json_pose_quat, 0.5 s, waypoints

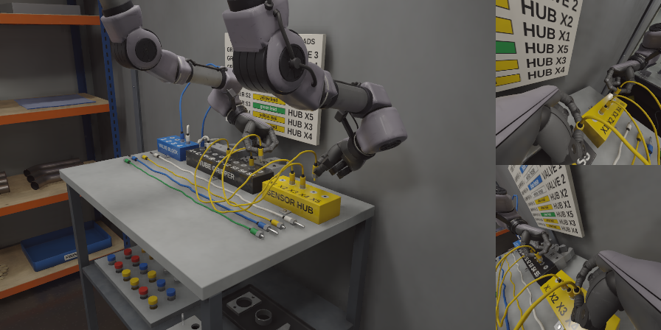R 443 -98 982, -44 58 -68, 86 49 -13, 2, tips 13 34 108, 22 55 110, 5 45 63, -12 43 56, -28 40 51. L 444 91 983, -45 -59 -67, -85 50 13, 2, tips 14 -33 108, 22 -55 110, 5 -45 63, -12 -43 56, -28 -41 51. Base. Camera -280 -684 1309, 62 71 -32, 76 -66 1
{"right": {"position": [0.443, -0.098, 0.982], "rotation": [0.371, -0.484, -0.779, -0.144], "gripper": 0.002, "thumb": [0.013, 0.034, 0.108], "index": [0.022, 0.055, 0.110], "middle": [0.005, 0.045, 0.063], "ring": [-0.012, 0.043, 0.056], "little": [-0.028, 0.040, 0.051]}, "left": {"position": [0.444, 0.091, 0.983], "rotation": [0.376, 0.475, -0.782, 0.147], "gripper": 0.002, "thumb": [0.014, -0.033, 0.108], "index": [0.022, -0.055, 0.110], "middle": [0.005, -0.045, 0.063], "ring": [-0.012, -0.043, 0.056], "little": [-0.028, -0.041, 0.051]}, "base": [0.000, 0.000, 0.000]}

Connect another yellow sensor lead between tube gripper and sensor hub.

{"right": {"position": [0.443, -0.099, 0.968], "rotation": [0.368, -0.486, -0.779, -0.143], "gripper": 0.000, "thumb": [0.016, 0.039, 0.106], "index": [0.021, 0.048, 0.105], "little": [-0.027, 0.039, 0.052]}, "left": {"position": [0.445, 0.092, 0.968], "rotation": [0.373, 0.477, -0.782, 0.147], "gripper": 0.000, "thumb": [0.016, -0.041, 0.105], "index": [0.021, -0.047, 0.105]}}
